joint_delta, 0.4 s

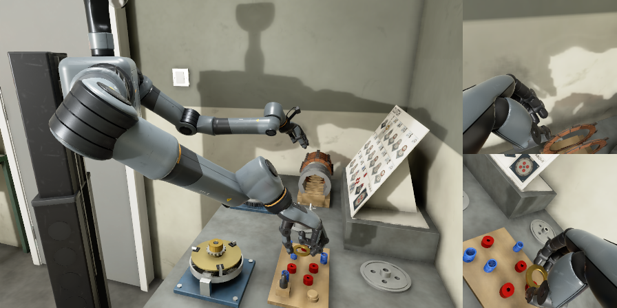R joints 7 91 -46 120 22 -39 82, 495 -389 90, 1 0 -100, 98 -21 1, 35, tips 17 22 123, 26 73 125, 6 73 124, -13 40 60. L joints 44 21 -32 64 -2 -65 109, 790 200 167, 49 -28 -82, -51 -86 -1, 12, tips 16 -33 123, 25 -61 124, 6 -61 125, -13 -40 67. Torso joints 715. Base. Camera 194 -963 524, 22 93 -30, 97 -23 -1

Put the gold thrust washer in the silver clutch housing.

R611400457586509343448485t501513498i499494499m500494499r500501497 L501500500500501500499501t500500500i500500500m500500500r500500500 B500500500
